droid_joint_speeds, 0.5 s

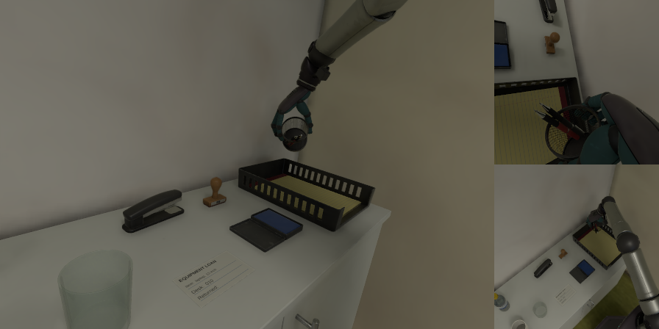R joints 21 66 -23 44 39 62 -89, 668 -303 195, -15 -34 -93, 71 61 -34, 72, tips 15 4 125, 21 90 126, 4 93 125, -12 90 121, -28 89 109. Torso joints 711. Camera 228 398 330, 63 -71 -30, -72 -69 11

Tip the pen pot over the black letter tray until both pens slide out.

[0.05, 0.12, -0.01, 0.02, -0.12, -0.31, -0.36, 0.40, 0.000, 0.000, 0.000, 0.000, 0.000, 0.000, 0.000, 0.000, 0.000, 0.000, 0.000, 0.000, 0.000, 0.000, 0.000, 0.001]
